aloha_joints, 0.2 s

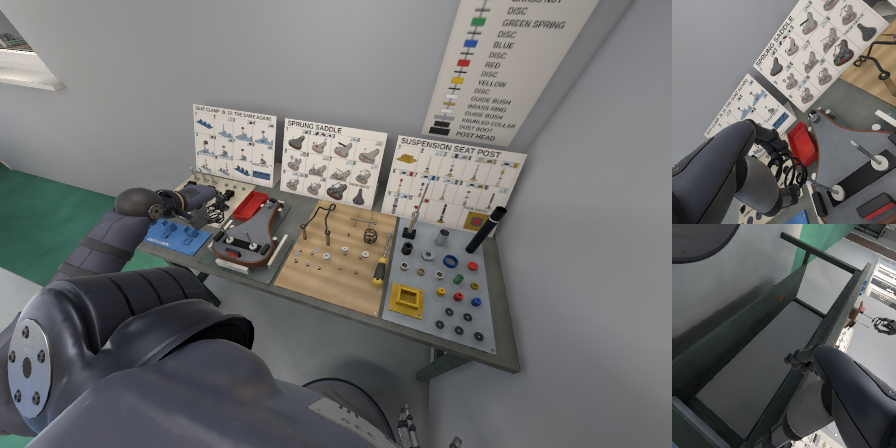R joints -50 12 -5 100 125 -31 135, 229 -164 702, 95 -2 -30, -5 98 -22, 96, tips 15 -12 123, 21 106 124, 4 106 125, -13 107 122, -28 104 102. L joints -47 39 59 123 53 -56 -3, 322 584 973, 17 23 -96, -96 -19 -21, 33, tips 14 -21 124, 23 -68 125, 6 -70 125, -10 -43 56, -22 -42 51. Torso joints 739. Head 32 49. Camera 117 41 1447, 56 35 -75, 52 -85 0
[-0.820, 0.681, 1.029, 2.138, 0.925, -0.984, -0.056, 0.34, 0.014, -0.021, 0.124, 0.023, -0.068, 0.125, 0.006, -0.070, 0.125, -0.010, -0.043, 0.056, -0.022, -0.042, 0.051, -0.874, 0.208, -0.088, 1.741, 2.184, -0.543, 2.353, 1.00, 0.015, -0.012, 0.123, 0.021, 0.106, 0.124, 0.004, 0.106, 0.125, -0.013, 0.107, 0.122, -0.028, 0.104, 0.102, 0.739, 0.551, 0.849]

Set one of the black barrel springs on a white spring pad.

[-0.813, 0.670, 1.016, 2.140, 0.909, -0.980, -0.043, 0.18, 0.015, -0.035, 0.121, 0.023, -0.061, 0.123, 0.005, -0.062, 0.122, -0.010, -0.044, 0.056, -0.021, -0.041, 0.052, -0.874, 0.208, -0.088, 1.741, 2.184, -0.543, 2.353, 1.00, 0.015, -0.012, 0.123, 0.021, 0.106, 0.124, 0.004, 0.106, 0.125, -0.013, 0.107, 0.122, -0.028, 0.104, 0.102, 0.739, 0.551, 0.850]
